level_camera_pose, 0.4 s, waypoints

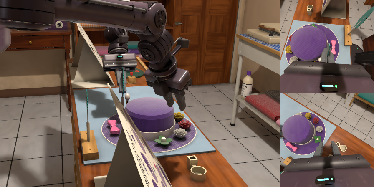R 105 364 876, 32 87 39, 78 0 -63, 28. L -51 406 1094, 14 79 -60, -97 0 -23, 1. Base. Camera 546, 1 36 93, 100 -2 0
R526591469532587539578500437028 L487602524514579440403500477001 B500500500

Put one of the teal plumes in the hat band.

R526591469531587539579500438028 L487604524513579440402500478016
